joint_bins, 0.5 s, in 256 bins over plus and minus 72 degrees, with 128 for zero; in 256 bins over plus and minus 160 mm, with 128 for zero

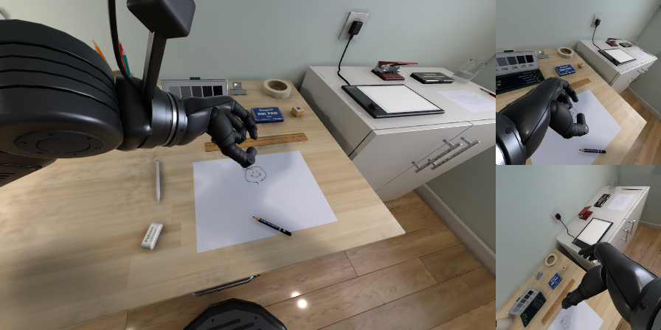R joints 49 121 27 102 -69 86 -72, 448 -386 386, 63 50 -59, 45 -86 -26, 96, tips 15 -12 123, 21 106 124, 4 106 125, -13 107 122, -28 104 102. L joints 107 26 -61 120 71 -65 95, 471 -103 138, -27 -72 -64, -95 31 6, 16, tips 17 -24 106, 18 -65 107, 6 -43 74, -10 -41 66, -21 -39 60. Torso joints 51. Camera 287 -24 339, 58 -22 -79, -23 -97 10

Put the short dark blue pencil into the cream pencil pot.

128 128 128 128 128 128 128 255 128 128 128 128 128 128 128 128 128 128 128 128 128 128 128 122 124 123 131 120 135 125 26 128 127 128 128 128 128 128 127 128 128 128 128 127 128 128 127
